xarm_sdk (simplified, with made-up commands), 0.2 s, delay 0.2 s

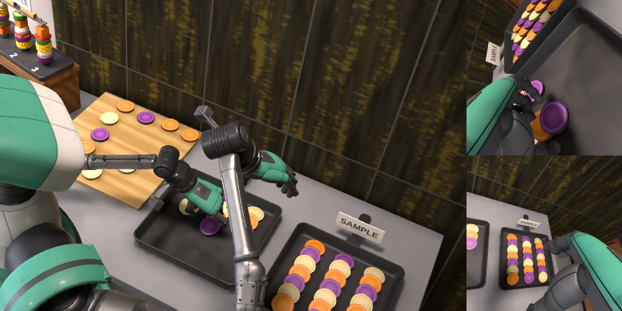R 436 -156 396, 0 0 -100, 100 0 0, 96, tips 15 -12 123, 21 106 124, 4 106 125, -13 107 122, -28 104 102. L 492 80 39, 20 13 -97, -59 81 -2, 41, tips 15 -8 117, 15 -85 118, 6 -43 73, -10 -40 63, -22 -39 58. Base. Camera -120 -788 1278, 44 58 -68, 85 -52 10
right.set_servo_cartesian([436.0, -155.9, 395.9, -179.9, -0.1, 90.0])
right.set_gripper_position(850)
right.move_thumb(14.9, -12.0, 123.1)
right.move_index(21.1, 105.6, 124.2)
right.move_middle(3.9, 106.3, 125.3)
right.move_ring(-12.6, 106.7, 121.6)
right.move_little(-28.1, 104.4, 102.2)
left.set_servo_cartesian([491.7, 80.1, 39.4, -179.1, 14.0, -143.4])
left.set_gripper_position(363)
left.move_thumb(14.9, -8.1, 117.2)
left.move_index(15.2, -84.8, 118.4)
left.move_middle(6.3, -43.3, 73.5)
left.move_ring(-10.0, -40.4, 63.2)
left.move_little(-21.8, -39.4, 58.1)
base.move(0.0, 0.0, 0.0)

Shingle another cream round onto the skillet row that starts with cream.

right.set_servo_cartesian([435.9, -155.4, 396.0, -179.9, 0.0, 90.0])
left.set_servo_cartesian([465.9, 157.3, 64.4, -179.3, 10.0, -143.4])
left.set_gripper_position(362)
left.move_thumb(14.8, -7.9, 117.1)
left.move_index(15.2, -85.0, 118.4)
left.move_ring(-9.9, -40.4, 66.3)
left.move_little(-21.4, -39.4, 58.3)
